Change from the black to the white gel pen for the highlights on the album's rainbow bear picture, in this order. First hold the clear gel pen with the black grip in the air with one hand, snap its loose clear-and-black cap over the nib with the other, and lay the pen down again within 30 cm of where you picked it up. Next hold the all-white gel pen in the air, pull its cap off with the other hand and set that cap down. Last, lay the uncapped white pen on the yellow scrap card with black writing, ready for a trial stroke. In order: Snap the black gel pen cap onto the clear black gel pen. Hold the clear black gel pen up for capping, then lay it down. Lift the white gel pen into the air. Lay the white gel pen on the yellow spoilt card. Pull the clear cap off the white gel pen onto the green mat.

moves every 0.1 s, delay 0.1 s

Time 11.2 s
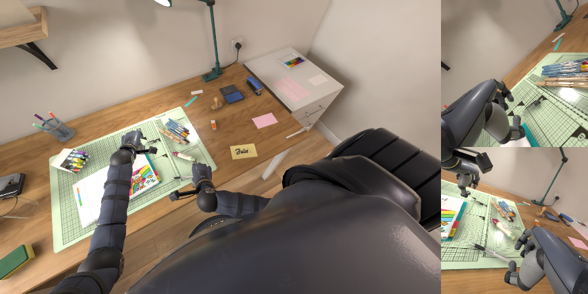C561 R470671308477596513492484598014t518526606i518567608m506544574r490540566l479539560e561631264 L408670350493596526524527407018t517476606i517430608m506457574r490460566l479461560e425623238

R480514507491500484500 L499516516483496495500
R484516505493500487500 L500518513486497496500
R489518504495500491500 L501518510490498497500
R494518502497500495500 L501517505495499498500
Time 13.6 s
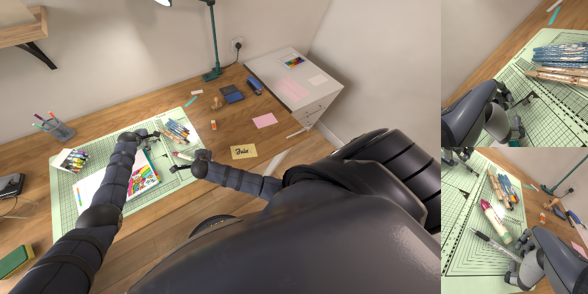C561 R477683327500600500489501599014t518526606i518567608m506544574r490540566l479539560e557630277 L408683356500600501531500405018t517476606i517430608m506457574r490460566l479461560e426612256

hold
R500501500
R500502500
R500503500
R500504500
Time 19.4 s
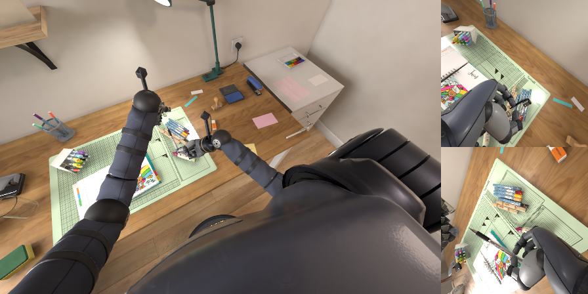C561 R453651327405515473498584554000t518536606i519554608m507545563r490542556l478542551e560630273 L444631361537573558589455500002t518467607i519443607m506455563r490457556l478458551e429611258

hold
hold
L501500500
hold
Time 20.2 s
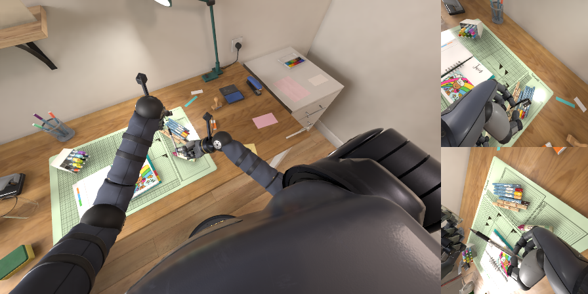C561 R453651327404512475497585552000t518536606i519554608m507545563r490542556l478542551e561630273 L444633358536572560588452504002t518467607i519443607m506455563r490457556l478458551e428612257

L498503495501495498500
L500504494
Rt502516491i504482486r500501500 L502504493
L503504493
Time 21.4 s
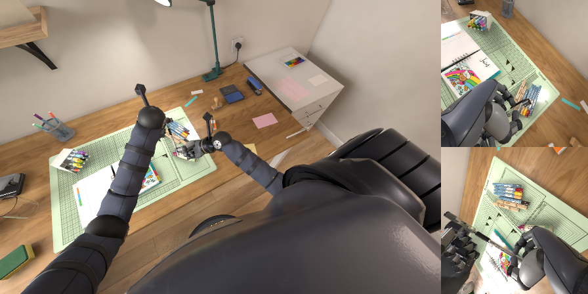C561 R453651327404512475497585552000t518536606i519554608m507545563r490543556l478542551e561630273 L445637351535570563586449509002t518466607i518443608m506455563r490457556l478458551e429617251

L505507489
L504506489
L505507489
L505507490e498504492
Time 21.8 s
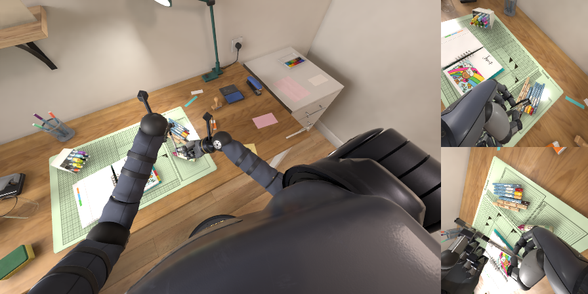C561 R453651327404512474497585552000t518536606i519554608m507545563r490543556l478542551e561630273 L447640347534570563586449509002t518466607i518443608m506455563r490457556l478458551e430620246

L504506491
L503505491
L504505491
L504506492
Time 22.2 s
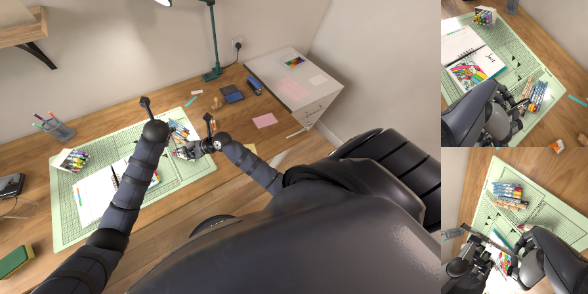C561 R453651327404512474497585552000t517536606i519554608m507545563r490543556l478542551e561630273 L448642344534569563586449509002t519466607i518443608m506455563r490457556l478458551e429621243

L504507493
L504506493
Rt504515492i504482485
hold
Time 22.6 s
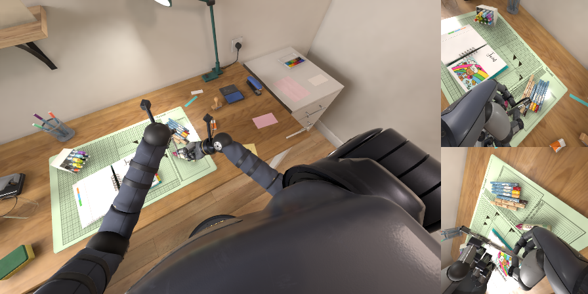C561 R454652326404512474497586552000t516536605i519554608m507545563r490543556l478542551e562630273 L449642342534569563586449509002t521466607i518443608m506455563r490457556l478458551e430622242

L503505496
Lt498481484
hold
L504506495
L504507494
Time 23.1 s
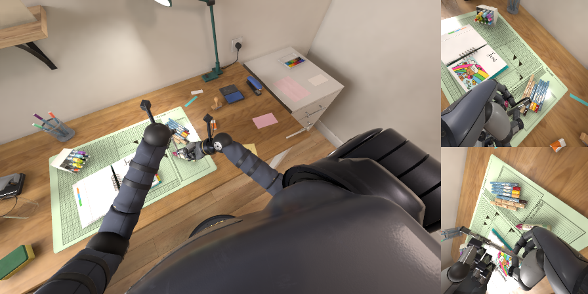C561 R454652326404512474497586552000t516536605i519554608m507545563r490543556l478542551e562630273 L449642342534569563586449509002t520466607i518443608m506455563r490457556l478458551e430622242

L504507494
hold
hold
R499497500t504511495i503486489
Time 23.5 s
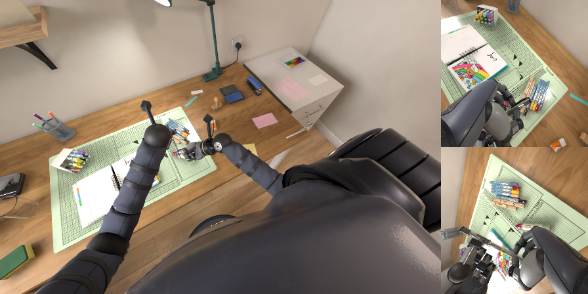C561 R454652326404512474497586551000t515536605i519554608m507545563r490543556l478542551e562630272 L449643342534569564586449509002t520466607i518442608m506455563r490457556l478458551e430622242

R501500495t501504499i501495497
R501499496t500499500i500501500
R500498499t500498500i500502500
Rt500497501i500503500
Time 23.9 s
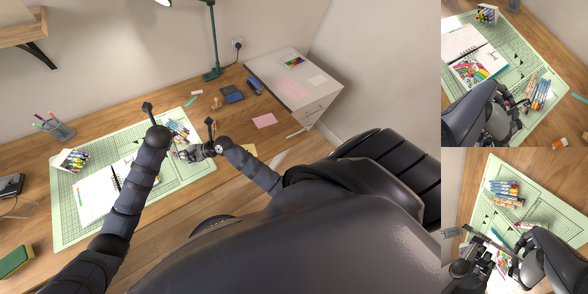C561 R454653324404512475497585552001t515535606i519556608m507545563r490543556l478542551e563630271 L450644341535570563586449509002t517466607i518442609m506455563r490457556l478458551e430623241

Rt500496501i500504500
R502500500t500492500i498511499m500499505r500500503l500498504 L500499500
R506500500t501494501m500498507r500499504l500499503
R516500501t502496500m500499509r500498507l501498506
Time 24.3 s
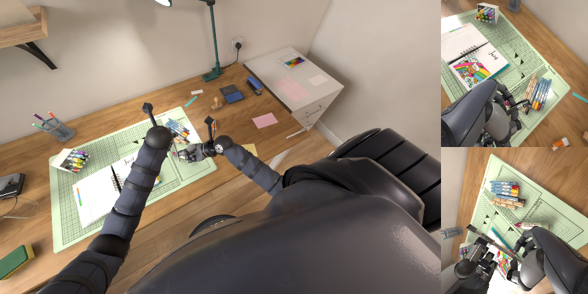C561 R455653324404512475497585552012t515528606i518565607m507544567r490542559l478540553e564630271 L450644341535570563586449509002t516465607i518442609m506455563r490457556l478458551e430623241

R526499502501500499500l501499503 L500500500
R536500505503498497500m500501504r500500503l500500503
R541501508506495494500r500500502l500500502 L500501499499501500500
R543502511509493491500r500500502 L501503497498503502500
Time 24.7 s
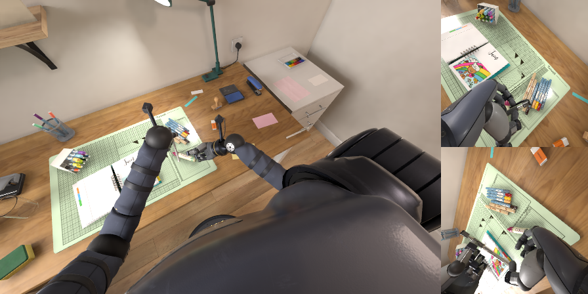C561 R467653326405516473499584555014t517527607i517567607m507544573r490541563l478540557e572628271 L450644341535570563586449509002t516465607i518442609m506455563r490457556l478458551e430623241

R542502513512492489500l500500502 L501506494497507505500
R542501513513491488500 L502510490496510508500
R541502513513491488500m500500501r500499501l501500501 L502512487495513509500
R541502513512491488500 L503513486494514510500
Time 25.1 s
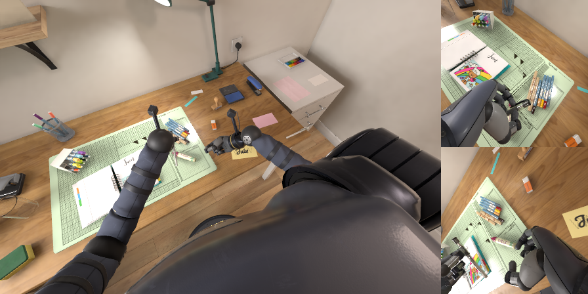C561 R488654332414539466504571571014t517526607i517567607m507544574r490541565l478540559e589619277 L451648336535577553591459500002t516465607i518442609m506455563r490457556l478458551e427623239

R541502513512491488500 L503513487494514510500e487497497
R541502513513491488500 L504513487494514510500
R540502513513491488500 L503513487493515510500
R541502513513492488500 L503513486493515510500
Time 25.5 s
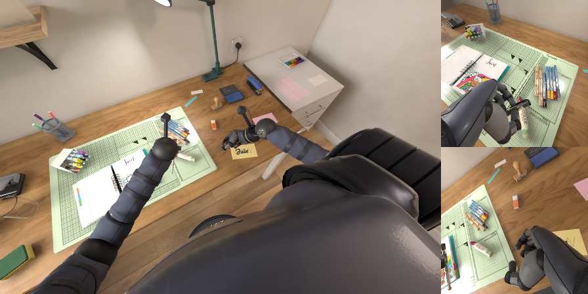C561 R506656337428560465505555583014t517526607i517567607m507544574r490540566l479540559e601609281 L452654330533586538594472483002t516465607i518442609m506455563r490457556l478458551e422622238

R541503512513492488500e525472507 L503514486494514510500
R540503512512491488500e524471506 L504514486494514510500
R540502512512491487500e521472504 L504514487494514510500
R541502512513492487500e519473501 L504514487494514510500
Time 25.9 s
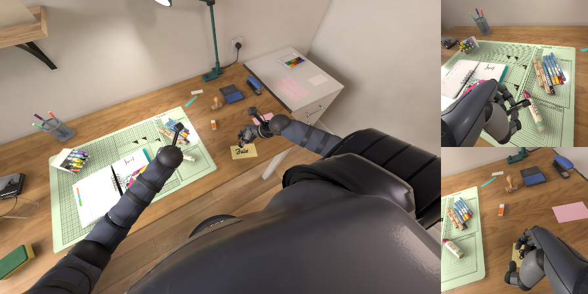C561 R524658343444577470503538592014t517526607i517567607m507544574r490540566l479540559e611596284 L453661324526594524592484465002t516465607i518442609m506455563r490457556l478458551e419621237

R540503511513492488500 L504514486494514510500
R540503511513491488500 L504513486494514511500
R540503511513491488500 L504514486494514511500
R540504511512492488500 L504515486494514510500
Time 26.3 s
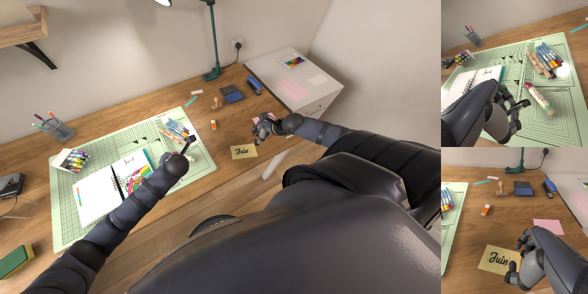C561 R542659348463591480495520598014t517526607i517567607m507544574r490540566l479540559e618585283 L455667317514598511585494448002t516465607i518442609m506455563r490457556l478458551e417620236

R541504511512492488500 L504515486494514510500e495496502
R541504511513491487500 L504518487494514509500
R540504511513491487500 L503522489495512508500
R540504511513492488500 L502525493497507505500
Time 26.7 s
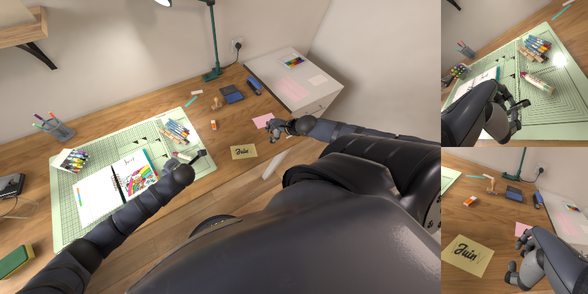C561 R560662354482598494485503599014t517526607i517567607m507544574r490540566l479540559e622579279 L456675311502600501573500432002t516465607i518442609m506455563r490457556l478458551e416619237

R540504511513492488500 L502524497498503502500
R541505510513491488500 L501518499
R541505511512491487500 L501512499
R541505511512492487500 L500506500
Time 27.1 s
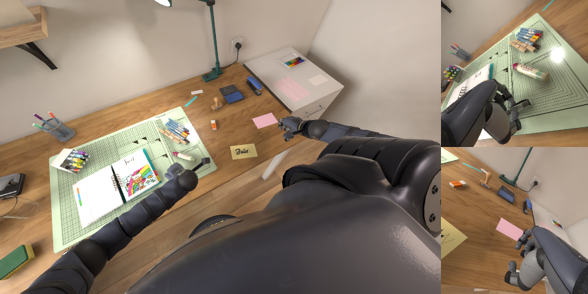C561 R578664359499599511471489595014t517526607i517567607m507544574r490540566l479540559e624577273 L456683310500600499572500430002t516465607i518442609m506455563r490457556l478458551e418621236

R540505510513492488500
R538505509513492489500
R536504509511493489500
R529504508509494491500
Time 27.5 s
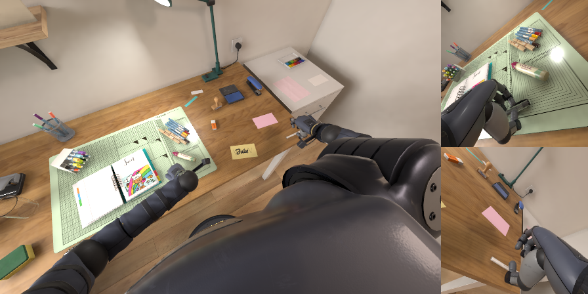C561 R595665364513595530457479588014t517526607i517567607m507544574r490540566l479540559e623581267 L456683311500600499572500430002t516465607i518442609m506455563r490457556l478458551e419621236

R522503506507495493500
R512501503
hold
R500500500501500500500
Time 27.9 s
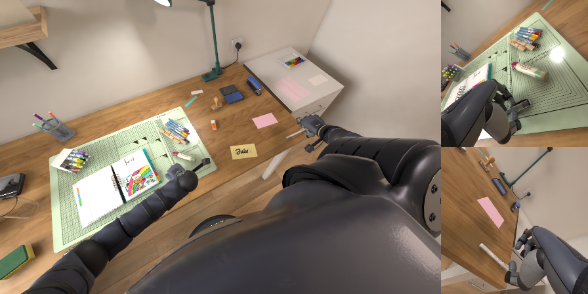C561 R601666366517592536452476584014t517526607i517567607m507544574r490540566l479540559e622583265 L456683311500600499572500430002t516465607i518442609m506455563r490457556l478458551e419621236

hold
hold
hold
hold
Lt502490493i502509496
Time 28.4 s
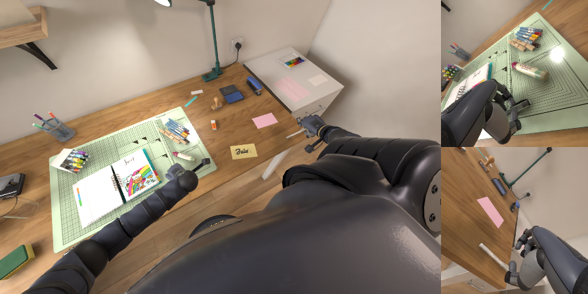C561 R601666366517591537452475584014t517526607i517567607m507544574r490540566l479540559e622583265 L456683311500600499572500430002t516465607i518442609m506455563r490457556l478458551e419621236

Lt501500500i500501500
Lt500502500i500499500
Lt500503500i500498500
Lt500504500i500497500
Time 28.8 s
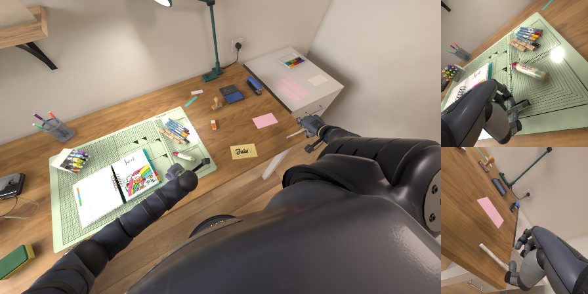C561 R601666366517591537452475584014t517526607i517567607m507544574r490540566l479540559e622583265 L456683311500600499572500430005t516467607i518440609m506455563r490457556l478458551e419621236

Lt500507499i499493499m500501503r500501502l500501501
Lt500510500i498489498m500501506r500500504l501502505
Lt501506501i499492499m500500507r500501503l500501504
Lt501503500i500496499m500500506r500502506l501502504
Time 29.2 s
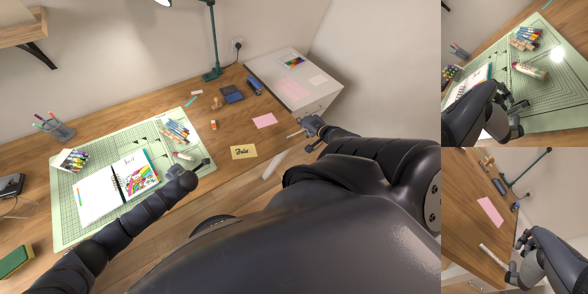C561 R601666366517591537452475584014t517526607i517567607m507544574r490540566l479540559e622583265 L456684311500600499572500430018t516477607i517430608m506456568r490458559l478460554e419621236

Lm500500506l500501504
Lt500499499i500501500r500500503l501501504
Lr500500502
R500502502498500501500 Lr500500502
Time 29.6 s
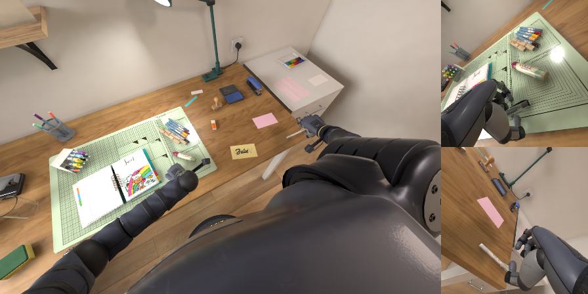C561 R601666366517591537452475584014t517526607i517567607m507544574r490540566l479540559e622583265 L456684311500600499572500430018t517476606i517430608m506457574r490459564l479461559e419621236

R500507505494500503500 Ll500500501
R499513508489500505500 L500494500r500500502
R498519510485499507500 L500484500e494497503
R499518511486499507500 L500479501501500499500e492496503
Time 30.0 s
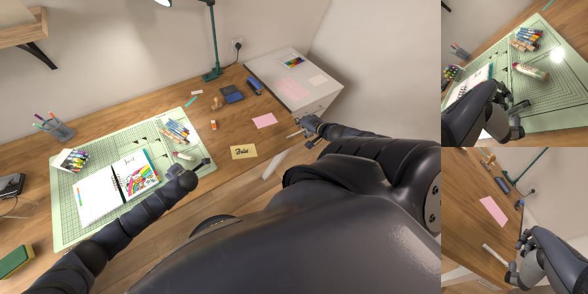C561 R600672368511597523453484587014t517526607i517567607m507544574r490540566l479540559e623575280 L456680311500600499572500430017t517476606i517430608m506457574r490459566l478461559e417620236

R501513509489500505500 L502480502501499497500e495497501
R501510506491500504500 L503483501501498496500e497498500
R500510504492500503500 L504484501501498495500
R502510505493500503500 L504484503502498494500
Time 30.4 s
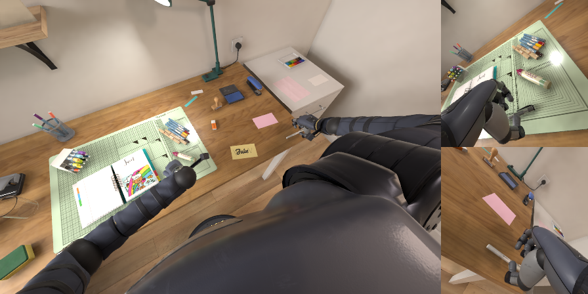C561 R600676371504599511454493588014t517526607i517567607m507544574r490540566l479540559e620570294 L458674311504600501573498431017t517476606i517430608m506457574r490459566l478461560e416619236

R503514504493500503500 L507483505502497491500
R503517504493500503500 L509482505503496488500
R500518502495500502500 L511482506503495487500
R499516501 L511482506503495487500
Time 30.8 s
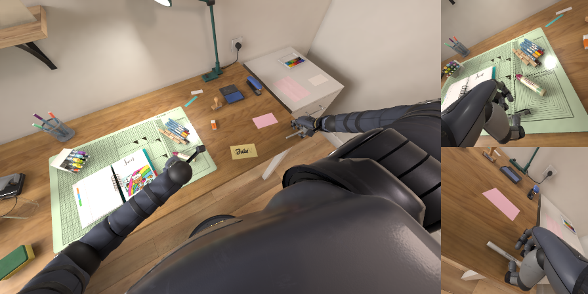C561 R601683373500600501454499589014t517526607i517567607m507544574r490540566l479540559e614573304 L462665314520598506576488436017t517476606i517430608m506457574r490459566l478461560e415620235

R499511499 L510485505503496488500
L506489503503497491500
Ri500500501 L502494502
L501498501
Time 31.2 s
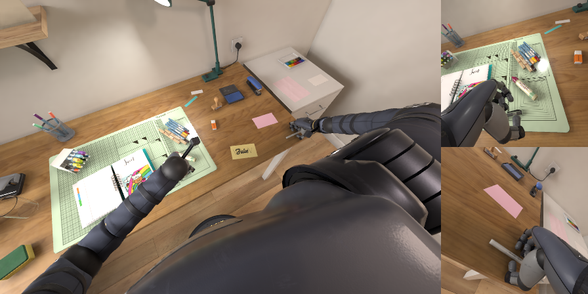C561 R601686373500600500454500589014t517527606i517567607m507544574r490540566l479540559e613575305 L465660316532594511576481439017t517476606i517430608m506457574r490459566l478461560e416620234

hold
hold
Rt500505500i500496501
hold
Ri500495500
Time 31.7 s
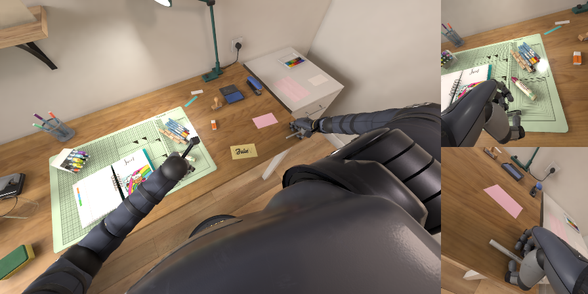C561 R601686373500600500454500589011t517528607i517566608m507544574r490540566l479540559e613575305 L465660316532594511576481438017t517476606i517430608m506457574r490459566l478461560e416620234

R500502499t500502500i500495500
Ri500495500
Rt500501500i500496500
Rt500503500i500496500
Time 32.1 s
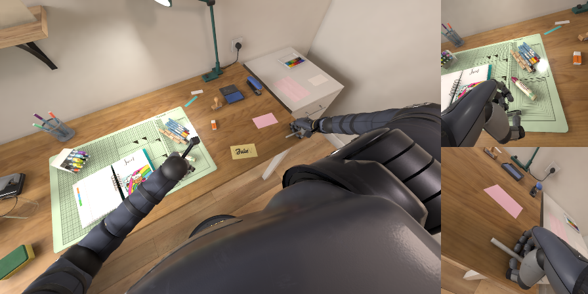C561 R601686373500600500454500589005t517532606i518559607m507544574r490540566l479540559e613575305 L465660316532594511576481438017t517476606i517430608m506457574r490459566l478461560e416620234

Rt500503500i500496501
Rt500504500i500496501
Ri500496501
Rt501504497i501496497m500500499r500500499
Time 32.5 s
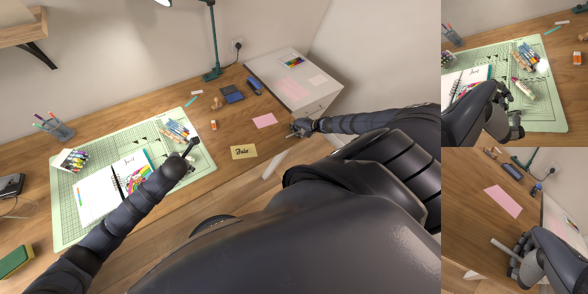C561 R601686373500600500454499589001t517535607i518556608m507544574r490540566l479540559e613575305 L465660316532594511576481438017t517476606i517430608m506457574r490459566l478461560e416620234

Rt501510493i502490493m500500497r500500497l500500498
Rt502516489i503485489
Rt502516491m500500497r500500497l501500497
Rt502516492i503485492m500500497r500500497
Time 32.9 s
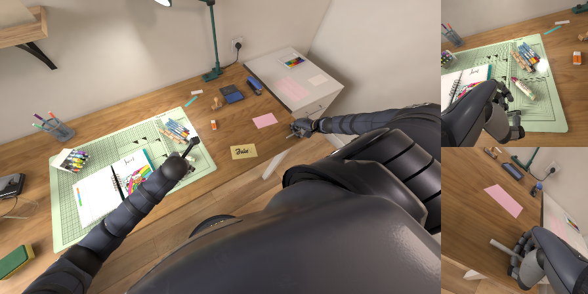C561 R601686373500600500454500589000t517537604i519555606m507544572r490540563l479540557e613575304 L465660316532594511576481438017t517476606i517430608m506457574r490459566l478461560e416620234

Rm500500497l501500498
Rm500500497r500500497l500500498
Ri503485490m500500497l500500498
hold
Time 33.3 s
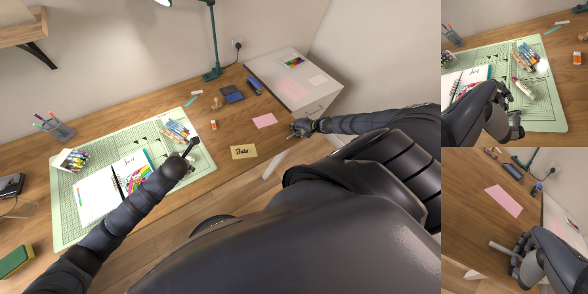C561 R601686373500600500454500589000t517537605i519555607m507544568r490540560l479540555e613575305 L465660316532594511576481438017t517476606i517430608m506457574r490459566l478461560e416620234

Rm500500497r500501497l500501498
hold
R500497500m500500497l500501498 L501500500500499498500e498499501
R501486500 L503499502501498496500
R497474500499501500500m500501498r500501499l500501499 L505497503502497493500
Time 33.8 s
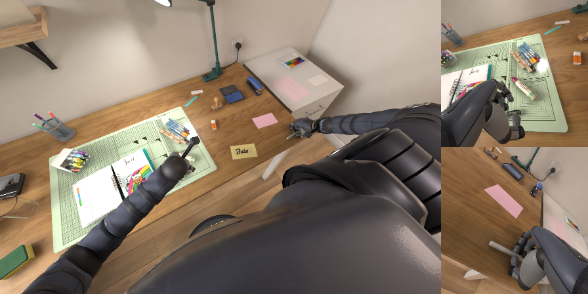C561 R601685372500600500454500589000t517537605i519555607m507544564r490541557l478541552e614573304 L466660316534593511577479439017t517476606i517430608m506457574r490459566l478461560e416620234

R489466498498503502500 L507495503503496489500
R479467495497506505500 L508495504503496487500
R467473492495509508500t504516491r499502499 L508495505503495486500
R463482492494510508500 L508496505503495488500
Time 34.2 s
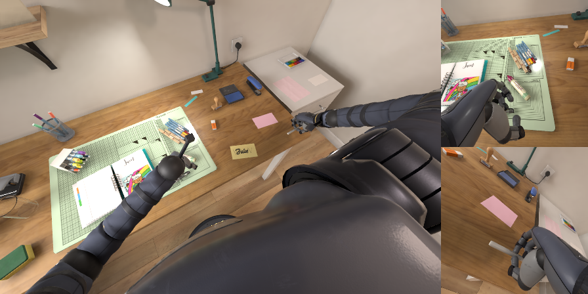C561 R594672371495600497460501592000t517537605i519555607m507545563r490541556l478542551e617559305 L469658318547586517576470442017t517476606i517430608m506457574r490459566l478461560e417622231

R473489495496508506500 L506497503503497492500
R484494496497505504500 L504498502502499495500
R490496497498503503500 L502499501501499496500
R490496498498503502500 L502499501501499497500
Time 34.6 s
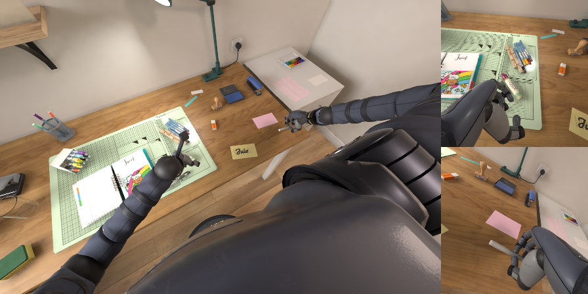C561 R584668368487599492469503595000t517537605i519555607m507545563r490543556l478542551e617556306 L472656319556580522574463444017t517476606i517430608m506457574r490459566l478461560e418623229

R489496498498503502500 L502499501501499497500
R488496497498502502500 L502499501501499497500
R489496498498503502500 L502499501501498497500
R489496498498503502500 L502499501501498497500
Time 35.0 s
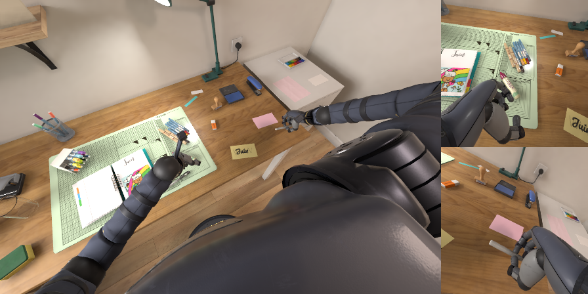C561 R580666368483598491473504596000t517537605i519555607m507545563r490543556l478542551e617555306 L473656320559577523574461445017t517476606i517430608m506457574r490459566l478461560e418623228

R484494497497505504500 L504498501501498495500e499500498
R473491494495507506500 L506497503502497492500
R464487492494510507500 L507496504503497489500
R459486489493512508500 L508496504503496487500
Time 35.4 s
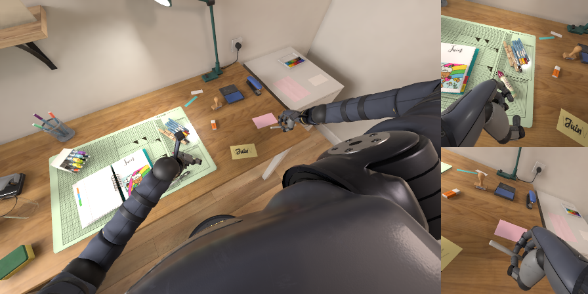C561 R572664366477597489480506598000t517537605i519555607m507545563r490543556l478542551e617555306 L475655321564572527572456447017t517476606i517430608m506457574r490459566l478461560e419624227

R455484489493513510500 L509496505504495486500
R453484489493513511500e498503503 L511496505504495486500
R454484489493513510500e497504506 L510496505504495486500
R453484490493513510500e495505509 L510496505503495486500
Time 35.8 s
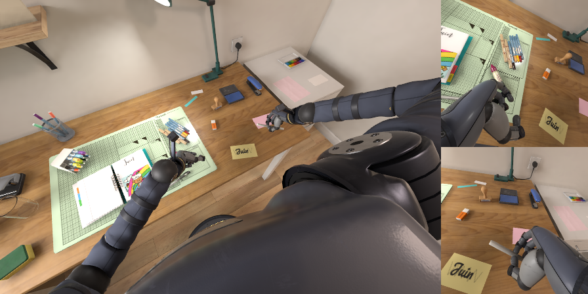C561 R550656361459590485499516599000t517537605i519555607m507545563r490543556l478542551e616556307 L480653324576555536565444449017t517476606i517430608m506457574r490459566l478461560e422626223

R452484489493513511500e492505512 L510496505503494486500
R453484489493514511500e490505514 L510495505504494486500
R453484488493514510500e489506515 L511496505504495485500
R453484488493513510500 L511496505504495486500
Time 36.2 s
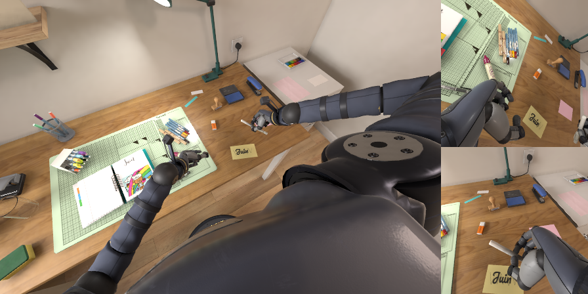C561 R530649356443581486515527595000t517537605i519555607m507545563r490543556l478542551e612558313 L485650326582536545556434450017t517476606i517430608m506457574r490459566l478461560e427628219

R453484489493513510500 L511496505504495486500
R453485489493513510500 L511496505504495486500
R453485488493514510500 L511496505504495486500
R455485488493513510500 L510496505503495487500
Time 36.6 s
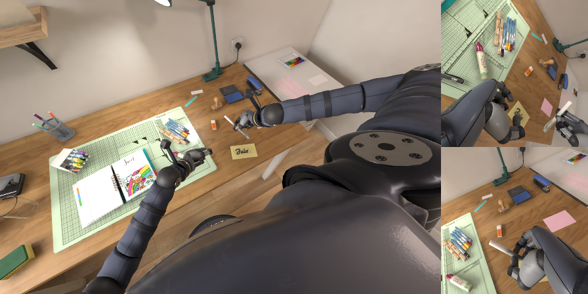C561 R509642352430571490528540587000t517537605i519555607m507545563r490543556l478542551e604564320 L490647329584516552545426450017t517476606i517430608m506457574r490459566l478461560e433630216

R458486489494512510500 L509497504503495488500
R466489492495510508500 L508497503503496491500
R476492494496507505500e483508511 L506498502502498494500e504501499
R488496497 L503499501501499496500e500500501
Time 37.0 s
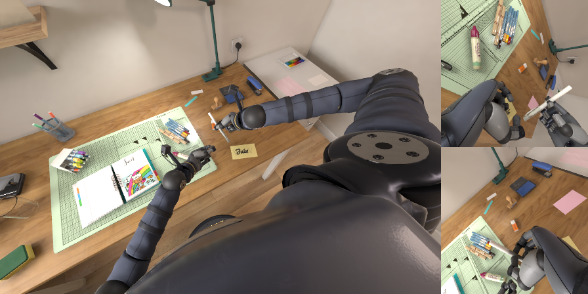C561 R492636348420560497536551578000t517537605i519555607m507545563r490543556l478542551e596570326 L493645331582500558536422449017t517476606i517430608m506457574r490459566l478461560e437631215

hold
hold
hold
hold
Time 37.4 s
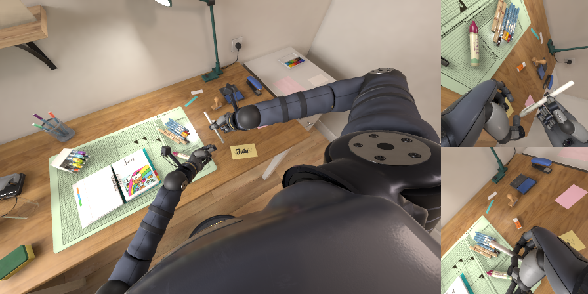C561 R491636347420560498537552577000t517537605i519555607m507545563r490543556l478542551e595570326 L494645331581498558534421449017t517476606i517430608m506457574r490459566l478461560e437631215

L505497507501498500500
Rt503515492 L510495515502496499500
L513495518503496498500
L513496516502497498500
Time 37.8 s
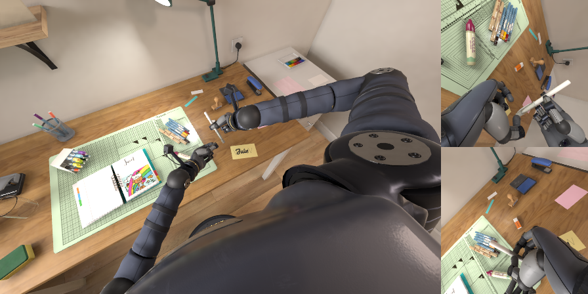C561 R491636347420560498537552577000t517537605i519555607m507545563r490543556l478542551e595570326 L496644335579496561535422449017t517476606i517430608m506457574r490459566l478461560e444631218

L512497513501498499500e513499511
R499499499 L510498510e507498511
L506499505e503499506
Le501500502
